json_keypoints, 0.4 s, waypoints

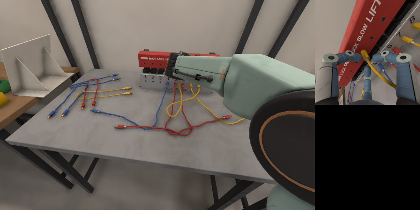R 719 214 1028, 90 0 -43, -43 0 -90, 28, tips 0 -23 133, 19 11 132, -19 11 132. Base. Camera 92 222 1318, 75 11 -66, 14 -99 0
{"arm": {"points": [610.7, 214.3, 1079.9, 729.2, 214.5, 1049.4, 708.3, 214.4, 1006.1], "thumb": [0.0, -23.0, 133.5], "index": [18.9, 10.6, 132.1], "middle": [-18.7, 10.7, 132.1]}, "base": [0.0, 0.0, 0.000]}

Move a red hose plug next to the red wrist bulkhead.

{"arm": {"points": [607.4, 214.8, 1080.3, 726.2, 214.5, 1050.1, 704.0, 214.4, 1004.8], "thumb": [0.0, -23.6, 132.1], "index": [20.0, 11.7, 132.9], "middle": [-20.2, 12.1, 132.4]}, "base": [0.0, -0.3, 0.000]}
